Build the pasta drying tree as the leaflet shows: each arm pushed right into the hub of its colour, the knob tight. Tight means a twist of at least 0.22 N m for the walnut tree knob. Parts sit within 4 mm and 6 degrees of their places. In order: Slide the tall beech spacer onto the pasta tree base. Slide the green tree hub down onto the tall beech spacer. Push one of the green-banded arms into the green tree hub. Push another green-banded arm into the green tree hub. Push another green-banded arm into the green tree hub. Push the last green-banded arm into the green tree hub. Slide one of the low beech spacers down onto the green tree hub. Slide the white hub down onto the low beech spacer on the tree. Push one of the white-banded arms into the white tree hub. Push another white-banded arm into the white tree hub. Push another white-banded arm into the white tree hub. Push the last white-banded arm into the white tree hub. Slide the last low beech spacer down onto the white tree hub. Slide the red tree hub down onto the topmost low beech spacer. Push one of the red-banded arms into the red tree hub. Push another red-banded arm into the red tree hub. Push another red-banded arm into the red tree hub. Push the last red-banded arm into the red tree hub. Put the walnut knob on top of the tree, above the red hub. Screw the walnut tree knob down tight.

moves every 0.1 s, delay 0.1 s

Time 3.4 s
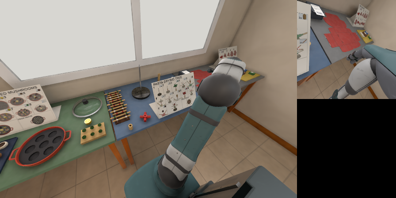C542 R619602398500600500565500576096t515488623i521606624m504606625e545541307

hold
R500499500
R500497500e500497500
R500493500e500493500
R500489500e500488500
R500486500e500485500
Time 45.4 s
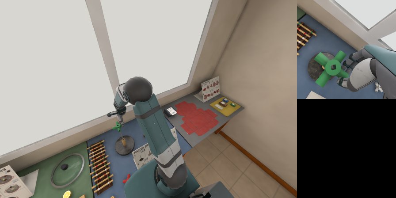C542 R444672367515588455464547580015t515531624i524561625m507560625e488550319

R499500500
R500505500
R500509500501500501500
R500511500t502513497i499491497m499494498
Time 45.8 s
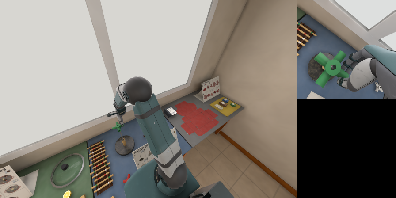C542 R443674367515588455464547581015t515531624i524561625m507560625e487551320

R500511499
R500511499
R500509500
R500505500
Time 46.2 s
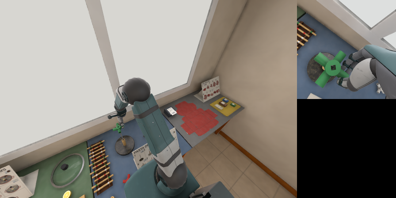C542 R443678367514589456464546581015t515530624i524561625m506560625e486553321

hold
hold
hold
Rt502510497i499494498m500496498
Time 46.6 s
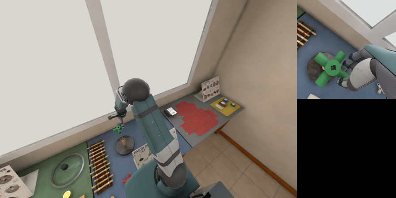C542 R443679367514589456463546581015t515530624i524561625m506560625e486553322

Rt501504499i499498499m500499499
Rt500499500i500501500m500501500
Rt500497500i500503500m500503500
hold
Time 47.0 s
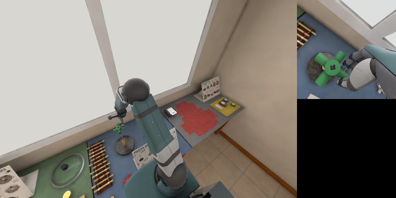C542 R443679367514589456463546581018t516529624i524562626m506561625e486553322

hold
R500501500500499499500t500501500i500502500m500502500
R499505500500492498500
R497508501499484496500
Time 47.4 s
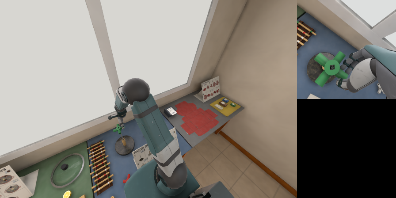C542 R443679367515588456463546580022t516528624i524565625m506564625e485554322

R495507502499479495500
R495504503499478495500
R494501503499477496500t499500500
R494500504498477496500
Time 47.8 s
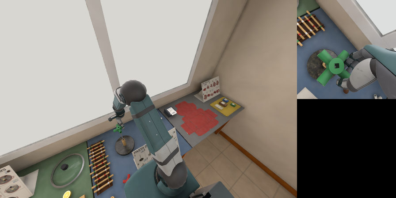C542 R442682367531587461446550568022t516528624i524565625m506565625e482557324

R493500504498478496500
R493500503498478496500
R493500502498478496500
R493500501497478496500
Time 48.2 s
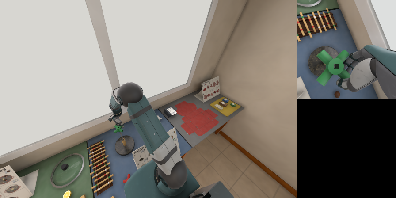C542 R440682369547583471431555546022t515528624i524565625m506565625e479561326

R494501501497480497500
R495501501498483498500
R497500500499490499500
hold
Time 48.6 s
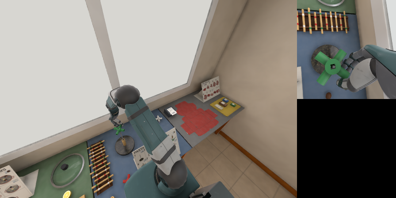C542 R438682370558580485423560521022t515528624i524566625m506565625e476564327

hold
R501500500500500500500i499499500
hold
R500501500
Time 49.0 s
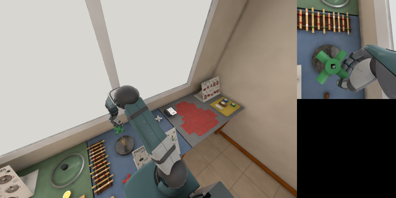C542 R438682370558580485423560520022t515528624i524566626m506565625e476564327

R501504500
R502509500
R502516499
R501522499
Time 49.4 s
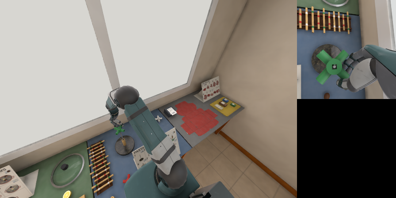C542 R438685370558580485423560520022t515528624i523565626m506565625e475566328

R500529500
R500534500
R501536500
R501536500500500500500
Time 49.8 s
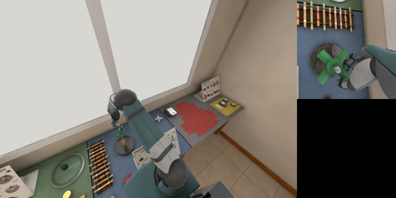C542 R438699370558580485423560520022t515528624i523565626m506565625e471574332

R500537500
R500538500
R500537500
R500535500
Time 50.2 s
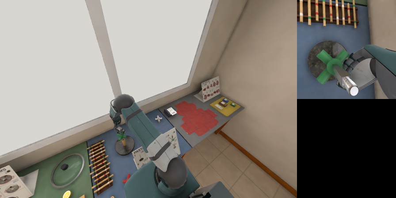C542 R438714370559580485423561520022t515528624i523565626m506565625e467585336

R500530500
R500524500
R501518500i501500499
R500513500
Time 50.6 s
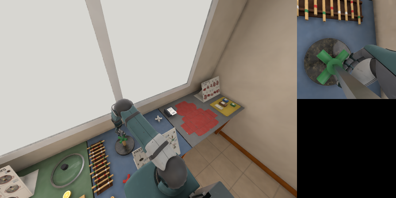C542 R438725370559580485423561520022t515528624i524565625m506565625e466594338

R500508500
hold
Ri500500501
hold
R500499500t500496500i499504500m500504500
R498496501
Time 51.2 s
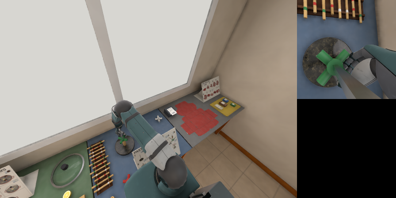C542 R438727370559580485423560520022t515528624i524566625m506565625e465595338

R495491502
R491482504500499500500
R490473505
R497464507499501499500
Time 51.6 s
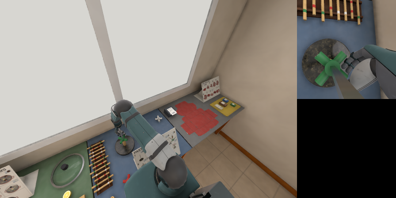C542 R436722371559580485423560519030t515524624i523569625m506569625e465591337

R507459507499504499500
R521458506499507499500
R532459502500510500500
R540458495501511501500
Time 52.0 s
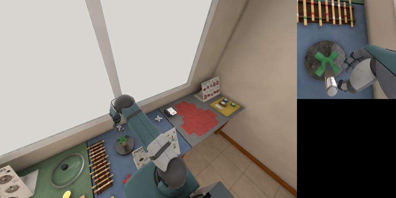C542 R441705374558579481425561524030t515524624i523569625m506569625e473577335

R542457486503510502500
R540459474503507502500
R533463465502502501500
R517472458500494500500
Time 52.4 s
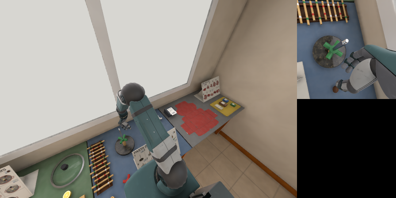C542 R456688366552582477426557536030t515524624i523569625m506569625e485557326

R502482455498488498500
R492493463497486497500
R489499474497488497500
R492501487498493498500
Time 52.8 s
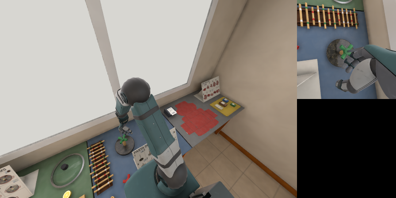C542 R458682351557581485422559523030t515524624i523569625m506569625e485550317

R497501496
hold
hold
R500498500
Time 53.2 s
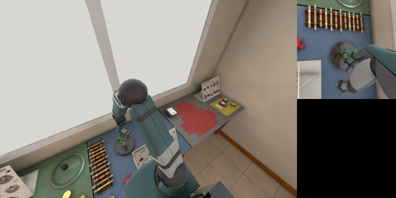C542 R456682348558580486422560519030t515524624i523569625m506569625e484551316

R500493500e499493500
R500485500e499485501
R500478500e499479501
R500474500e501476498
